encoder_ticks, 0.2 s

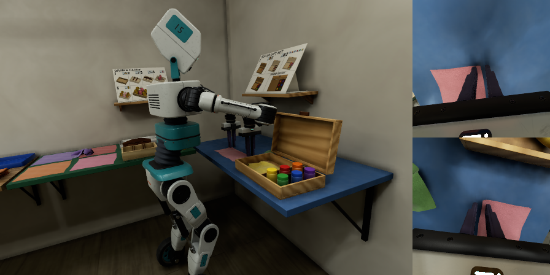R joints 70 40 -84 105 -107 88 -16, 431 -162 819, 0 0 -100, -99 16 0, 20. L joints 98 15 -121 89 -80 62 -30, 467 63 820, 0 0 -100, 99 -16 0, 20. Torso joints 356. Base. Camera -406 -1081 1234, 49 84 -23, 85 -52 -8
2842,2499,1097,3241,835,3048,1862,20,3168,2218,676,3055,1137,2756,1706,20,356,0,0,2048

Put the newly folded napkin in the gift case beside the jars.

2846,2491,1099,3215,838,3046,1844,20,3161,2210,681,3027,1143,2762,1686,20,356,0,0,2048
